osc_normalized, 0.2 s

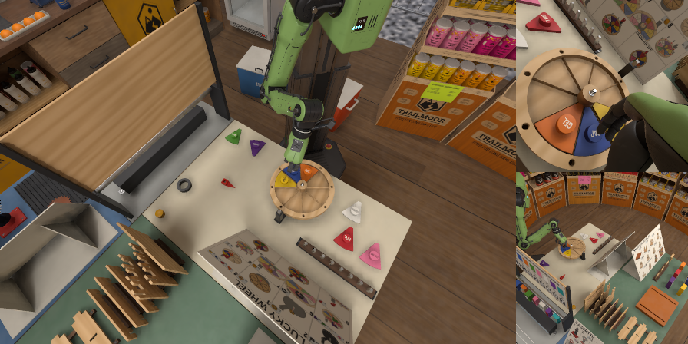R 344 -251 94, -29 7 -95, 79 -55 -28, 54, tips 15 12 125, 24 82 126, 7 81 125, -10 40 66. Base. Camera 755 -440 849, -46 4 -89, 22 97 -6

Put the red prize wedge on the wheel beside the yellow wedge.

[0.120, 0.033, 0.037, 0.005, -0.032, 0.119, 0.04, 0.003, 0.022, -0.003, 0.000, -0.011, -0.003, 0.000, -0.017, -0.003, 0.000, 0.000, 0.000, 0.000, 0.000, 0.000]
